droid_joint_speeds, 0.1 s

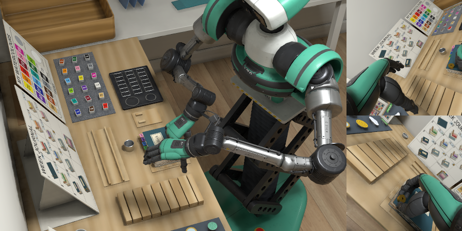R joints 33 28 -59 128 2 -102 68, 390 -39 53, 0 -1 -100, 99 -11 0, 15, tips 15 31 124, 24 61 125, 6 61 125, -10 43 56, -22 42 51. L joints 70 52 -58 106 84 -54 -9, 539 90 206, 12 -19 -98, -56 80 -22, 96, tips 15 12 123, 21 -106 124, 4 -106 125, -13 -107 122, -28 -104 102. Torso joints 243. Base. Camera 1242 1022 1553, -44 -56 -70, -79 61 1

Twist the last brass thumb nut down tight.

[0.00, 0.05, 0.01, 0.01, 0.05, 0.08, -0.06, 0.99, 0.000, -0.029, 0.010, 0.005, 0.020, 0.005, 0.000, 0.010, 0.000, 0.000, 0.000, 0.000, 0.000, 0.000, 0.000, 0.00, 0.00, 0.00, 0.00, 0.00, 0.00, 0.00, 0.00, 0.000, 0.000, 0.000, 0.000, 0.000, 0.000, 0.000, 0.000, 0.000, 0.000, 0.000, 0.000, 0.000, 0.000, 0.000, 0.000, 0.000, 0.000, 0.00]
